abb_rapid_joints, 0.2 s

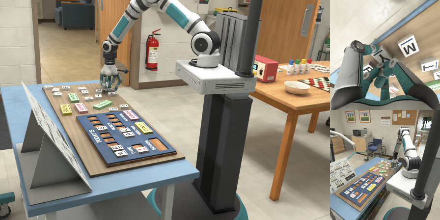R joints 47 48 96 0 36 -55, 444 -405 32, 0 0 -100, 99 15 0, 35, tips 0 -37 146, -20 7 93, 11 17 148, -11 17 148, 13 4 122. Torso joints 698. Base. Camera 806 1489 684, -33 -87 -37, -94 33 7
MoveAbsJ [46.6,48.5,95.8,0.3,35.8,-55.3], vmax, fine, tool0;
g_MoveTo 35.2;
Set_thumb [0.0,-36.7,146.4];
Set_index [-19.6,6.9,93.0];
Set_middle [11.2,16.6,148.0];
Set_ring [-11.3,16.6,148.1];
Set_little [13.0,4.3,122.2];
Set_torso [697.6];
Set_base [0.0,0.0,0.0];

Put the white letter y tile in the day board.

MoveAbsJ [46.2,46.9,96.6,0.3,36.7,-55.0], vmax, fine, tool0;
g_MoveTo 20.6;
Set_thumb [0.0,-27.0,143.0];
Set_index [-19.5,6.7,93.4];
Set_middle [8.8,9.3,144.6];
Set_ring [-9.5,9.7,145.2];
Set_little [13.8,5.0,120.8];
Set_base [-0.1,-0.1,0.0];
